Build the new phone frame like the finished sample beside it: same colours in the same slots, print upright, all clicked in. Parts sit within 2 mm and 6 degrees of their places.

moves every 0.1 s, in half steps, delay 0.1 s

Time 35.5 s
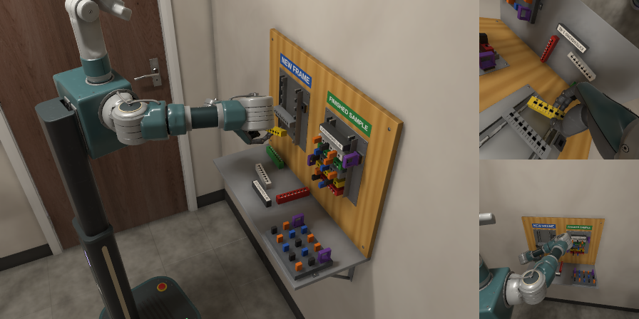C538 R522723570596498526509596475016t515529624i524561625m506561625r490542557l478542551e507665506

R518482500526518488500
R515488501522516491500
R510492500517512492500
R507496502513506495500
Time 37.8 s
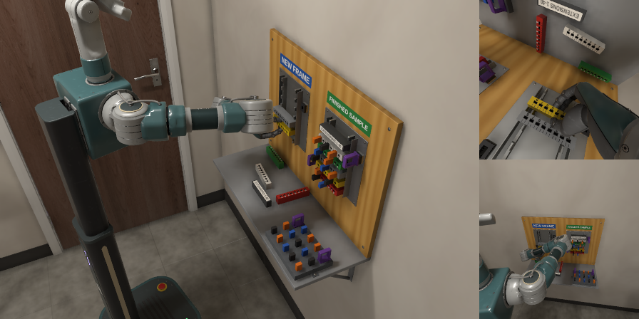C538 R532719571598482504518598500016t516530624i524561625m506561625r490542557l478542551e507668507

Rt502530488i497484494m500485493r500500501l501499501
R500496502t505545475i496476489m499478487
Rt506546474i495475489m498477487r500501500
R502498501m498477487r500501499l500501499
hold
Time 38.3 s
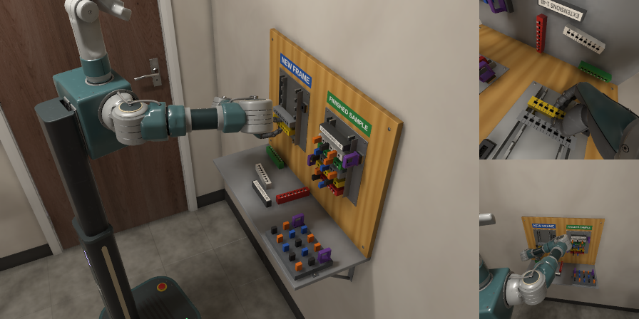C538 R532718571598482504518598500014t515531624i524560625m507560625r490543557l479541552e507668507

R506496501t505546473i494476489r500500499
R511496502
R515496503
R520496506
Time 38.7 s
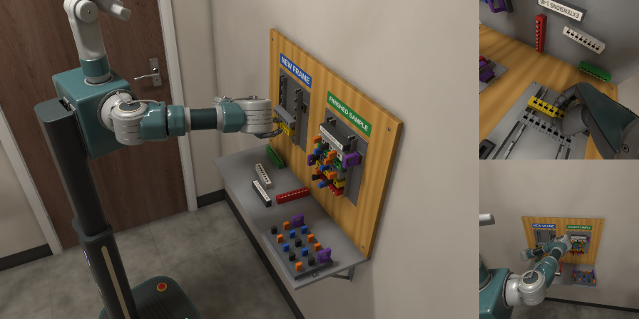C538 R532718571598483504517598500014t516531624i524560625m506560624r490543556l478542551e507668507

R524496507
R526494506
R526494506
R529494508
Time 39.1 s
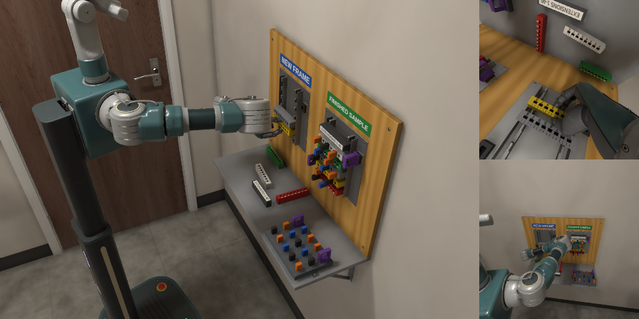C538 R532718572598483504517599499014t516531624i523559625m506559624r490543556l478542551e507668506

hold
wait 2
R515496505
R504496501
R498496499
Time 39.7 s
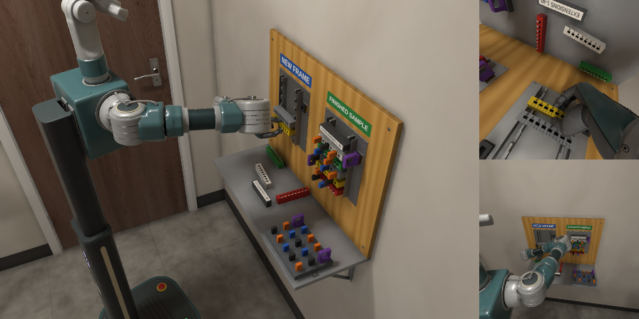C538 R532719572598483504517599500014t516530624i523559625m506559624r490543556l478542551e507668507

R491498498
hold
R492498500
hold
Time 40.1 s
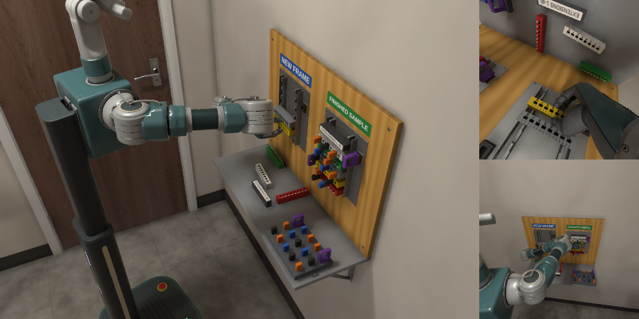C538 R532719571598483503518598500014t515530624i523559625m506559624r490543556l478542551e507668507

R494498499
Rt505537483i497481492m499483491
Rt501514496i499493498m500494498
R496498501t500499500i500501500m501500500
R496500501t500499500i500501500m501501500
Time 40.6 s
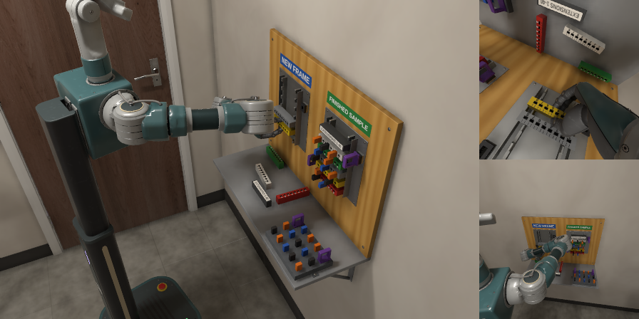C538 R532719571598483504518598500015t515530624i524560626m506560625r490543556l478542551e507668506

R494502499t500501500i500499500m500499500
R483502496t500500499i500500499m500500499
R471500490502500501500t500497499i500504499m500504499
R468502493510500506500t501492499i500511499m500511499r500499504l500500502
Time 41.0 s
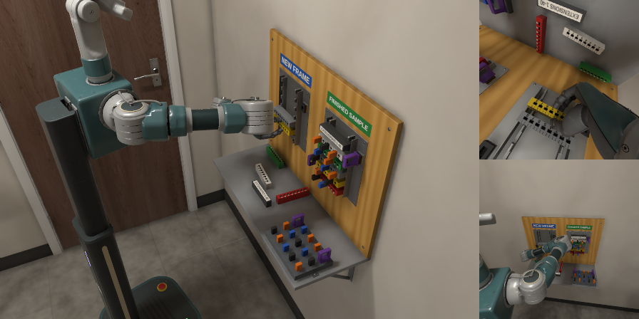C538 R531719571598482503518598500018t515527624i524561625m506561625r490543556l478542551e507668507

R477504497519502512500t500487500i500515501m500516501l501498505
R484508504528504516500t500485501i500517501m500517501r500497504l500499503e503502479
R487514507531504519500t500485501i500517501m500517501r500499505l501498505
R486520510532502521500t500484500i500517500m500517500r500499505l500499504
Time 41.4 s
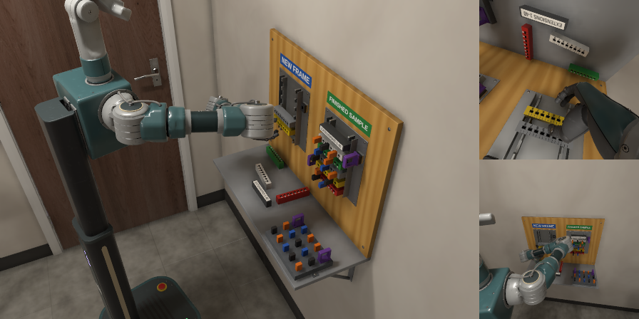C538 R526721571600493499507598518055t515511625i524582626m506582625r490540562l478540555e507670503

R486524511532502521500t500483500i500517500m500518500r500501503
R488528511533502519500t500483499i500516499m500518500r500500502l500500502
R489530513533502519500t500487498i500512498m500513500
R489532513532502521500i500507499
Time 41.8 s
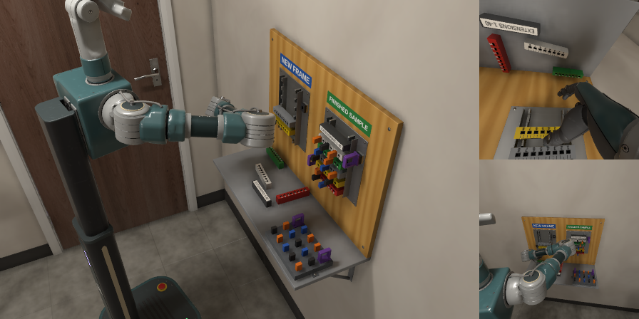C538 R524727573600507498495592539094t515492624i524601625m506602626r490540565l478539559e508673498

R489534513532500521500t500497499
R491536514534500521500
R491536514534500521500
R491536513531502519500
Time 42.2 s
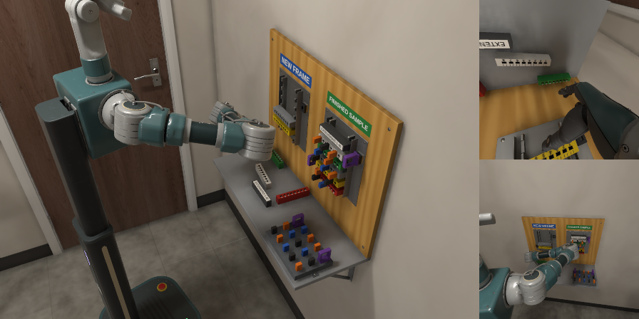C538 R523735576597523500482578560096t515488623i524604625m506606625r490540566l478539559e507679492

R491538513531502519500
R491538513532500521500
R493536512532500521500e492520467
R494536510532500521500
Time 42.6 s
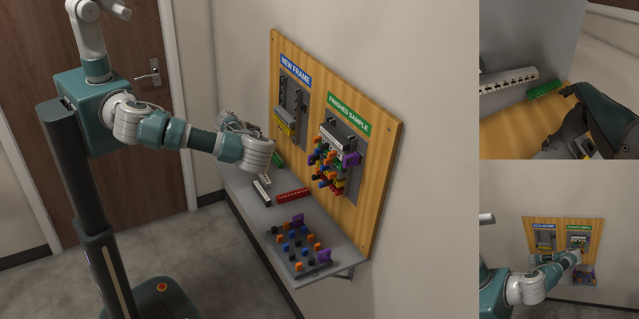C538 R521744579593537506472558576096t515488623i524604625m506606625r490540566l478539559e505685485

R494536510532502521500
R495534512534502521500
R496532511534502521500
R496530509531500519500
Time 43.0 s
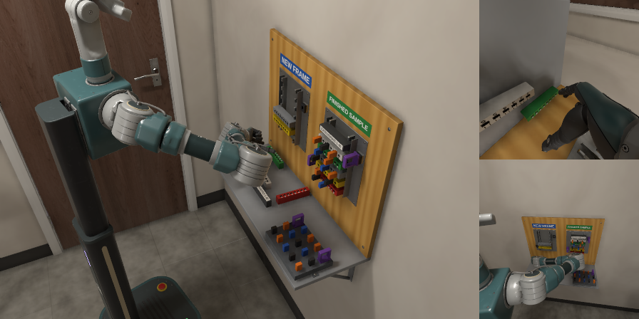C538 R520752581586549515466533588096t515488623i524604625m506606625r490540566l479539559e502691479

R496528509529500520500
R498524509527502518500
R500520508522502515500
R499514506517502510500
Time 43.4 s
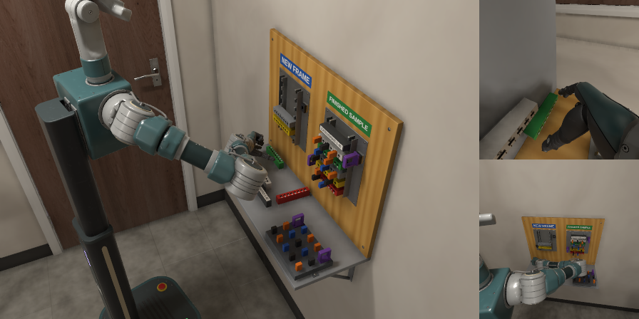C538 R520758583579556525464509593096t515488623i524604625m506606625r490540566l479539559e498697473

R499508504512500505500
R497504503507500504500
R497502503505500503500
hold
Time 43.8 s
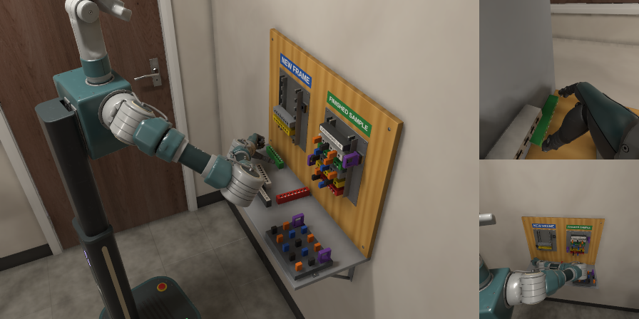C538 R520760584576558529464500593096t515488623i524604625m506606625r490540566l479539559e496701472

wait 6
Ri500503499
Rt500495498i499508496m500504498r500500504
Rt497487494i499517491m499511494r499505524l501498510
Rt500481488i498520487m498515490r496535546l498514537
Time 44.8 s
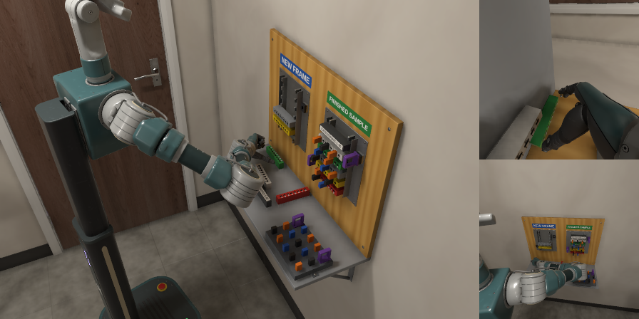C538 R520760585576558530464499593096t515485622i523608623m506608624r490540568l479539560e495702471

Rt500482486i498519485m498519485r494571541l493552543
Rt499489490i499513489m498515489r497579515l489580517
Rt501495494i500506493m499509493r501557493l491569489
Rr503525490l497537479
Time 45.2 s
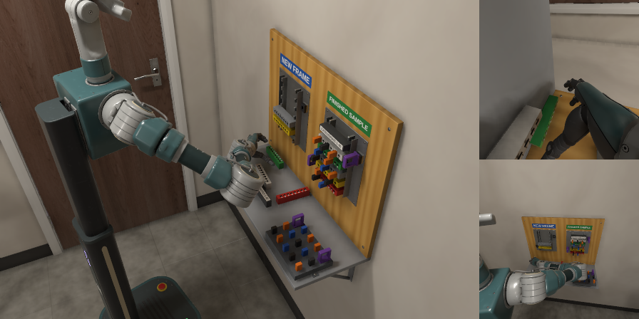C538 R520760585576558529464499593096t514466609i521628609m504627611r485604616l472587606e495702471

Ri500500499r502510494l501513488
R500502500t500504504i500495505m500495505r501497503l503500501
R507508502t500504505i500495505m500495505l502497503
R514514507500500498500i500494505m500494505l501497504
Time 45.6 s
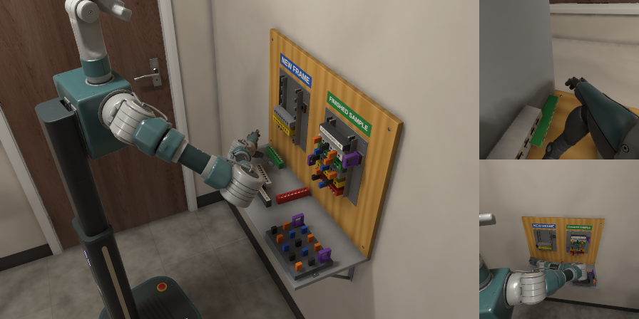C538 R521760585576558529464499593096t515465607i521629608m504630609r488629606l470624585e495702471

R521522509t500502502i500498501m500498500
R525526510501500498500t500503501i500496502m500498501
R521524509t500502501i500499500
R516518506t500502501i500498501m500498501
